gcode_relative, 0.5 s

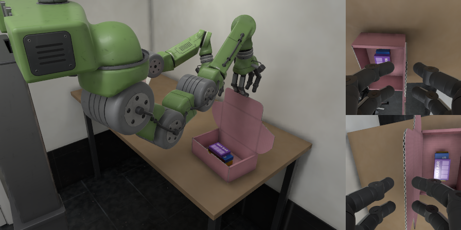R 685 -20 1108, 25 0 -97, -97 1 -25, 22, tips 18 -19 147, 18 19 146, -18 19 147, -18 -19 147. L 686 171 1015, -2 -40 -91, 100 -1 -2, 24, tips 18 20 147, 18 -20 146, -18 -20 146, -18 20 146. Base. Camera -99 -679 1541, 48 73 -49, 83 -55 0

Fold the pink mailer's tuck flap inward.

T1 G91 G1 X0.3 Y-1.8 Z-0.8 A0.0 B0.0 C0.0 S22.0
T2 G91 G1 X-0.2 Y-1.0 Z0.0
